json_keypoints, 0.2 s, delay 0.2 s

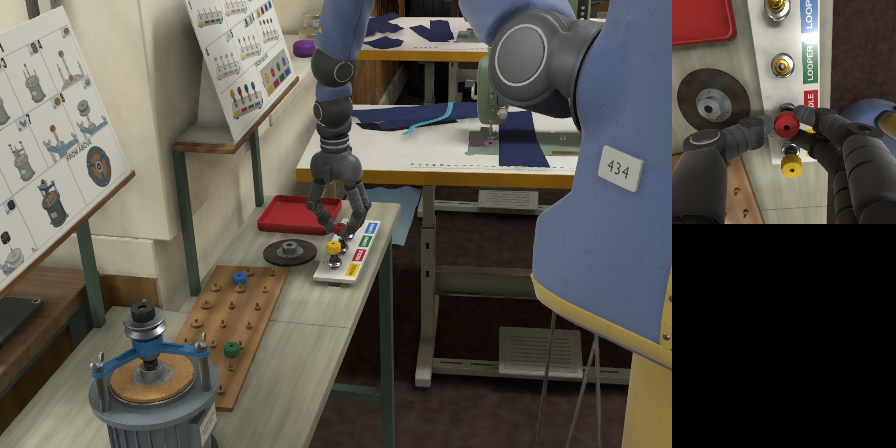R -5 -824 84, -1 0 -100, -48 88 0, 17, tips 0 -20 176, 15 20 177, -15 18 176. Base. Camera 1062 538 936, -55 -71 -44, -78 63 -4
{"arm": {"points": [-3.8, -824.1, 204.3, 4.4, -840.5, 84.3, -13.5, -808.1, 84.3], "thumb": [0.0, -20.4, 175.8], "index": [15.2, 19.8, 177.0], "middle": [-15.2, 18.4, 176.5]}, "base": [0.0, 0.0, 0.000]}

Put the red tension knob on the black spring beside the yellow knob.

{"arm": {"points": [-6.7, -824.2, 197.9, -10.6, -834.8, 77.9, -4.6, -813.8, 77.9], "thumb": [0.0, 1.7, 165.8], "index": [15.2, 3.9, 171.0], "middle": [-15.2, 2.8, 171.0]}, "base": [0.1, 0.0, 0.000]}
